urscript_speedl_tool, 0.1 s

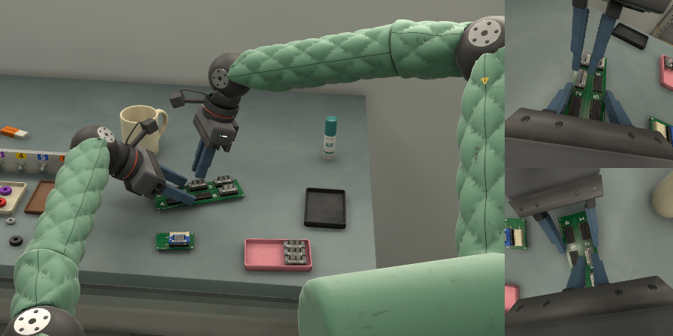R -85 893 1421, -29 95 -9, -31 0 95, 14. L -115 925 1393, 77 59 25, 30 0 -95, 59. Camera 947, 1 53 85, 100 -2 0

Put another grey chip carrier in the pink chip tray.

speedl(in_tool([-0.014, 0.009, 0.034, 0.00, 0.00, 0.00]), a=5) # right
rq_move(222) # right
speedl(in_tool([0.000, 0.000, 0.000, 0.00, 0.00, 0.00]), a=5) # left
rq_move(118) # left
